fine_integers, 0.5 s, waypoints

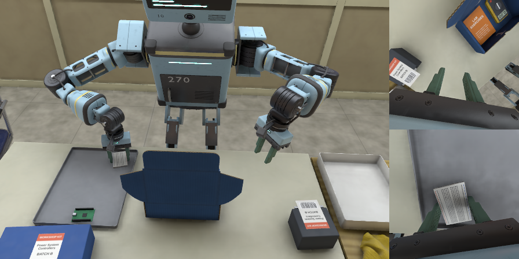R 369 -281 16, 0 0 -100, 27 -96 0, 58. L 558 262 247, -1 -17 -99, -82 -56 10, 40. Base. Camera 1314 71 934, -78 -3 -62, -5 100 1
36935,-28134,1608,-31119,-4248,-64,5777,55772,26154,24689,26440,-13829,1106,4002,0,0,0

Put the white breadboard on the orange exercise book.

37957,-27903,7672,-31145,-4036,-89,4777,55789,26148,24693,26441,-13829,1105,4002,10,-1,0
